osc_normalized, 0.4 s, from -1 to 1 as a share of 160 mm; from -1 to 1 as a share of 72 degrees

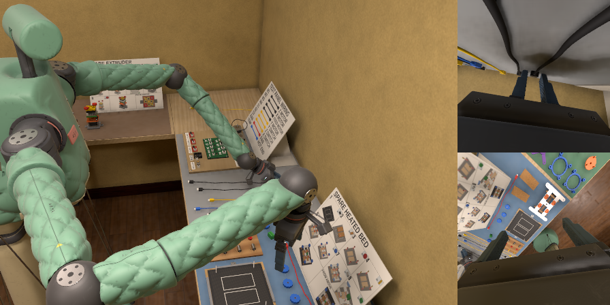R 729 -596 433, 0 0 -100, -65 -76 0, 110. L 986 185 16, 81 -14 -57, 18 98 0, 25. Base. Camera 423 -1307 1246, 17 81 -56, 98 -19 2

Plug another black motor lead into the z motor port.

[-0.003, 0.001, 0.002, 0.000, 0.000, 0.000, -1.00, -0.004, 0.000, 0.001, 0.000, 0.000, 0.000, 1.00, 0.000, 0.000, 0.000]
